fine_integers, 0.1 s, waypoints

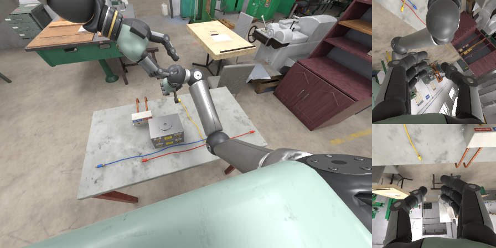R 700 -99 310, 63 2 -78, -4 100 -1, 28, tips 0 -24 145, 23 22 146, 0 22 146, -23 22 146. L 487 -80 575, -4 -76 -65, 69 -49 53, 28, tips 0 24 145, 23 -22 147, 0 -22 147, -23 -22 147. Base. Camera 126 -19 777, 55 -16 -82, -28 -96 0
69998,-9929,31048,-551,24584,68,2800,0,-2377,14475,2303,2193,14627,0,2193,14627,-2303,2193,14628,48701,-7990,57483,21532,8475,-4460,2776,0,2352,14486,2303,-2195,14659,0,-2195,14659,-2303,-2194,14659,0,0,0

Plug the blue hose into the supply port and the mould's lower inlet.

70012,-9913,31001,-531,24528,159,2747,0,-2370,14483,2303,2202,14622,0,2202,14622,-2303,2202,14622,57165,-7077,55766,19515,9504,-1900,2760,0,2350,14440,2303,-2218,14628,0,-2218,14628,-2303,-2218,14628,-8,-45,-6
